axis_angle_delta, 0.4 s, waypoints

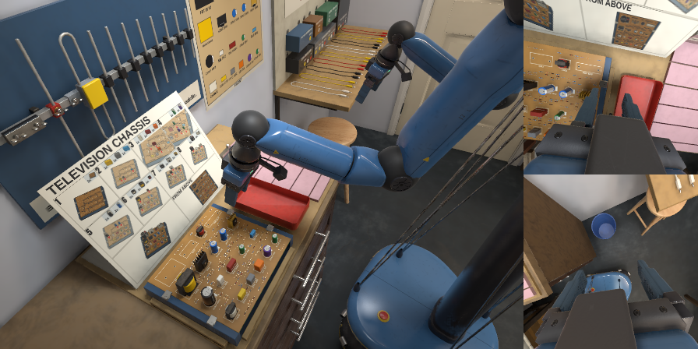R 456 -159 117, 30 0 -96, 0 -100 0, 94. L 491 476 114, 26 5 -97, 21 -98 0, 45. Base. Camera 64 842 707, 49 -53 -69, -76 -64 -4

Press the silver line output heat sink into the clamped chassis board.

right position: 0.0 0.0 0.0
left position: 7.1 -12.6 -0.1; rotation: -0.85 -0.44 -0.30 0.1
base: 0.0 0.0 0.0
